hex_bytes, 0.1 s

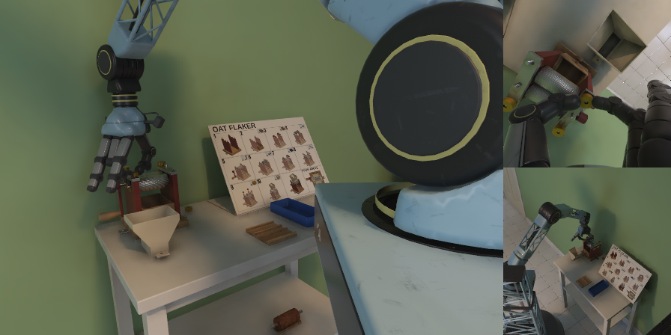R -310 191 814, 0 100 0, -35 0 -94, 16, tips 0 -22 157, 30 110 169, 0 17 159, -30 106 172. Base. Camera 1155, -1 22 98, 100 4 0

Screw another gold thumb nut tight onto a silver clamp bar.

8008008008027FF8E8FDF800800800800800800800800800800800800800800800
